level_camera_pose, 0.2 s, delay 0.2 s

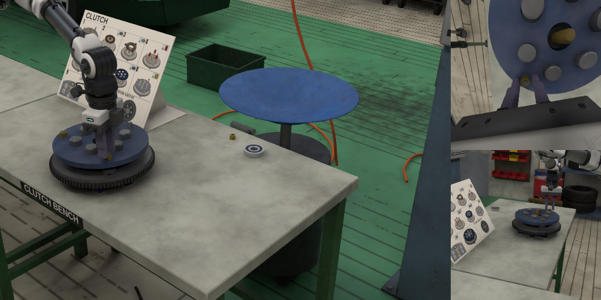R -278 704 1285, 0 100 0, 36 0 93, 27. Base. Camera 820, 1 48 88, 100 -1 0
R431676571500600500536500593027 B500500500

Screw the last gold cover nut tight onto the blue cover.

R430668571500600500536500593027
